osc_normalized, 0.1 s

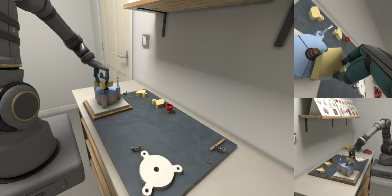R 349 241 174, -7 -18 -98, 91 -41 1, 8, tips 14 24 104, 13 52 106, 6 38 52. Base. Camera 169 -379 409, 53 72 -45, 82 -57 5

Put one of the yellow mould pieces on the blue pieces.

[0.001, -0.001, -0.002, 0.000, 0.000, 0.000, 1.00, 0.000, 0.000, 0.000, 0.000, 0.000, 0.000, 0.000, 0.000, 0.000, 0.000, 0.000, 0.000]
